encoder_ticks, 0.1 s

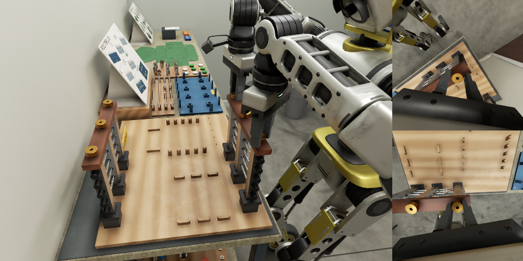R joints 129 21 -106 108 -56 80 68, 351 -36 1100, 0 0 -100, 18 -98 1, 24. L joints 101 47 -75 119 -71 106 -153, 349 167 1099, 0 0 -100, 75 67 0, 34. Torso joints 420. Base. Camera 538 584 1419, -10 -82 -57, -99 12 -1
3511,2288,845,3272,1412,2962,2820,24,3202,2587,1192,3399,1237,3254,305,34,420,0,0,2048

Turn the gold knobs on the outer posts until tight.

3559,2274,788,3273,1453,2918,3089,16,3227,2591,1160,3400,1243,3234,599,34,421,0,0,2048
